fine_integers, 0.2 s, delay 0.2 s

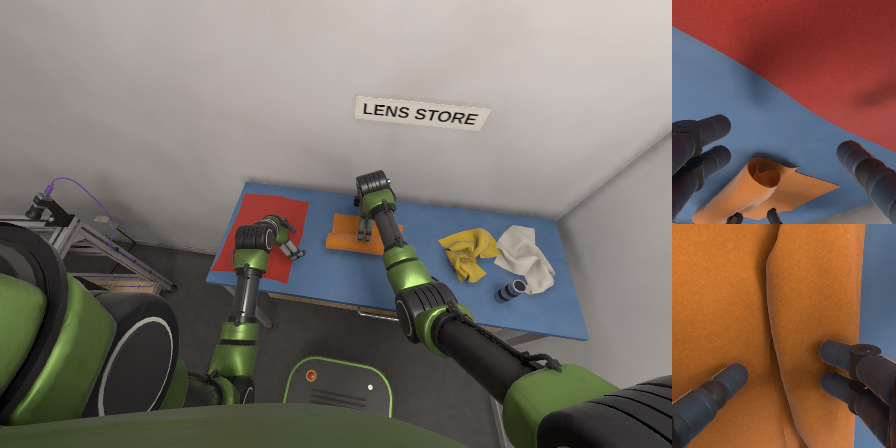R 578 -4 882, -31 0 -95, -95 -1 31, 48, tips 0 -33 145, 12 32 147, -12 32 147. L 493 209 896, 21 -38 -90, 88 48 0, 72, tips 0 45 146, 12 -44 147, -12 -44 146. Base. Camera 100 12 1710, 51 9 -86, 17 -99 0
57834,-352,88209,20591,-20377,-3266,4794,0,-3313,14544,1152,3195,14662,-1151,3187,14664,49349,20915,89617,13950,23558,-3230,7155,0,4499,14553,1152,-4367,14656,-1152,-4364,14644,0,0,0

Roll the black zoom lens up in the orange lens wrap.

58358,-324,88055,20634,-20431,-3147,4759,0,-3319,14539,1152,3238,14668,-1151,3174,14671,49397,20926,89585,13951,23560,-3229,7179,0,4559,14552,1152,-4405,14657,-1151,-4403,14645,-4,-3,-1
